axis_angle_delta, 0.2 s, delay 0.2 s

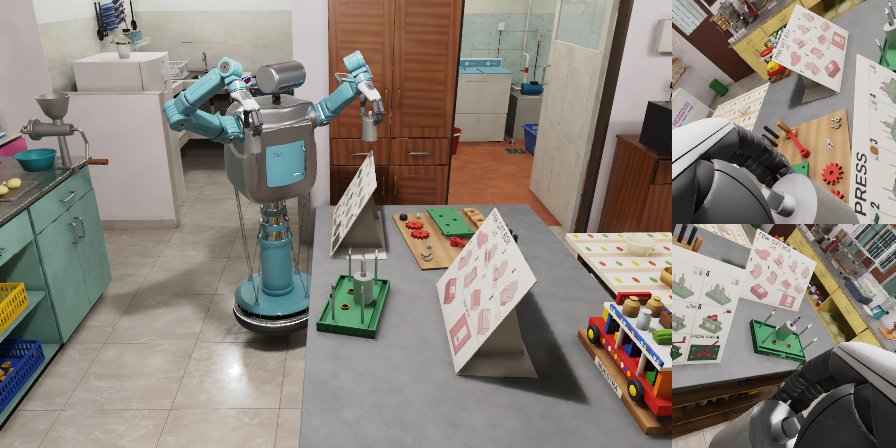R 486 -333 394, 0 1 -100, 100 -1 0, 48, tips 15 13 125, 24 75 126, 6 75 126. L 616 89 396, 0 0 -100, -100 -7 0, 47, tips 15 -15 125, 24 -77 126, 7 -77 125. Base. Camera 2127 -1177 854, -74 54 -41, 59 81 -1

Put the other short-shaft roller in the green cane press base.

right position: -0.1 0.1 0.3; rotation: 0.24 -0.09 -0.97 0.1; gripper: 3.3; thumb: 0.2 3.4 -0.8; index: -0.2 -1.7 -0.3; middle: 0.0 -1.7 -0.6
left position: -0.1 0.1 0.3; rotation: -0.87 -0.44 0.22 0.1; gripper: 3.3; thumb: 0.2 -3.4 -0.9; index: -0.3 1.8 -0.4; middle: 0.0 1.7 -0.5
base: -3.3 -5.1 1.0
